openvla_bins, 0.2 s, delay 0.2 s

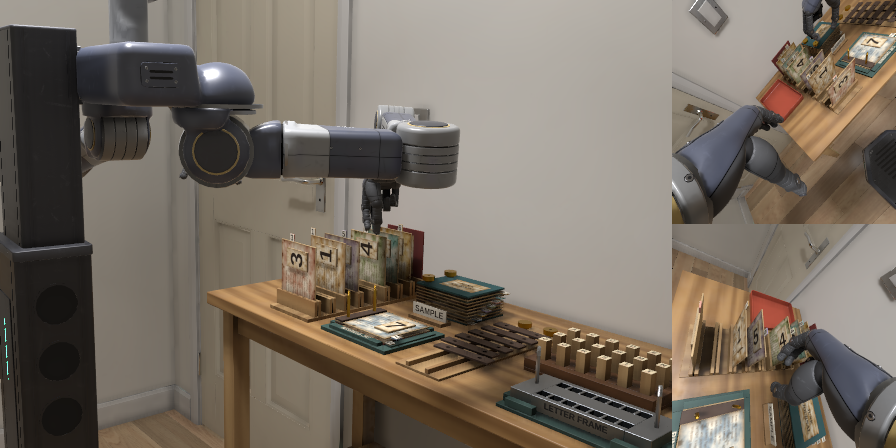R 77 3 1498, 0 99 15, -13 -15 98, 35, tips 15 22 124, 24 72 126, 6 72 125, -10 40 66, -22 39 59. L -269 -103 1593, -12 99 10, -92 -7 -39, 96, tips 15 12 123, 21 -106 124, 4 -106 125, -13 -107 122, -28 -104 102. Base. Camera 443, 2 -98 -18

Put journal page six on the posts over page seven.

136 123 154 128 170 136 93 128 128 128 128 128 128 128 128 128 128 128 128 128 128 128 128 128 128 128 128 128 255 128 128 128 128 128 128 128 128 128 128 128 128 128 128 128 128 128 128
